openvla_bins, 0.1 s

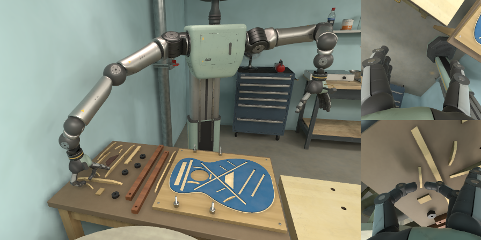R -426 283 969, 10 86 49, 59 -45 67, 13, tips 0 -17 129, 23 99 132, 0 14 131, -23 102 130. L 654 -57 1050, 3 91 41, -98 10 -14, 126, tips 0 76 145, 23 -74 147, 0 -74 147, -23 -74 147. Base. Camera 670, -3 -91 -41

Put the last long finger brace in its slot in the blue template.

129 128 128 128 128 128 27 128 128 128 128 128 128 128 128 128 128 128 128 128 128 128 128 128 128 255 128 128 128 128 128 128 128 128 128 128 128 128 128 128 128
